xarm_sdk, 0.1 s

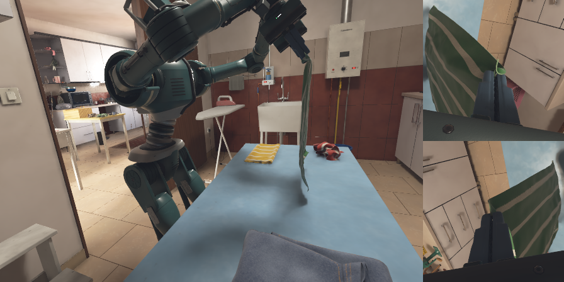R 564 -125 1240, 56 1 -83, -83 0 -56, 1. L 566 119 1243, 57 1 -82, 82 0 57, 2. Base. Camera 574 -763 1172, -40 88 -25, 91 40 -8
right.set_servo_cartesian([564.3, -125.3, 1239.9, -145.6, 0.2, -89.7])
right.set_gripper_position(11)
left.set_servo_cartesian([566.1, 119.5, 1242.7, 145.5, -0.2, 90.3])
left.set_gripper_position(18)
base.move(0.0, 0.0, 0.0)

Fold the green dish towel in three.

right.set_servo_cartesian([575.1, -125.2, 1250.8, -144.5, 0.2, -89.8])
right.set_gripper_position(0)
left.set_servo_cartesian([576.8, 119.5, 1253.5, 144.0, -0.2, 90.3])
left.set_gripper_position(0)
base.move(-0.1, 0.2, 0.0)
